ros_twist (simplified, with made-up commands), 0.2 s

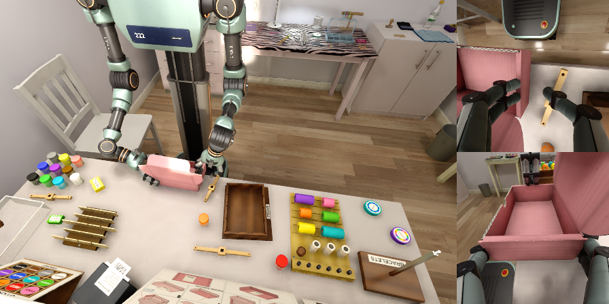R 359 -12 25, 1 90 -44, 100 -1 0, 115, tips 0 -67 146, 12 66 147, -12 66 147. L 364 198 59, 0 -27 -96, 3 96 -27, 33, tips 0 24 145, 12 -26 146, -12 -26 146. Base. Camera 905 373 817, -66 -10 -74, -16 99 1

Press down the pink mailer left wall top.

right_twist: {linear: {x: 0.009, y: 0.000, z: -0.005}, angular: {x: 0.00, y: 0.00, z: 0.00}}
right_gripper: {position: 0.101}
right_thumb: {thumb_x: 0.000, thumb_y: 0.000, thumb_z: 0.000}
right_index: {index_x: 0.000, index_y: 0.000, index_z: 0.000}
right_middle: {middle_x: 0.000, middle_y: 0.000, middle_z: 0.000}
left_twist: {linear: {x: 0.005, y: -0.003, z: 0.085}, angular: {x: -0.04, y: 0.00, z: -0.01}}
left_gripper: {position: 0.009}
left_thumb: {thumb_x: 0.000, thumb_y: -0.055, thumb_z: -0.023}
left_index: {index_x: 0.000, index_y: 0.050, index_z: -0.017}
left_middle: {middle_x: 0.000, middle_y: 0.050, middle_z: -0.017}
cmd_vel: {linear: {x: 0.000, y: 0.000}, angular: {z: 0.00}}
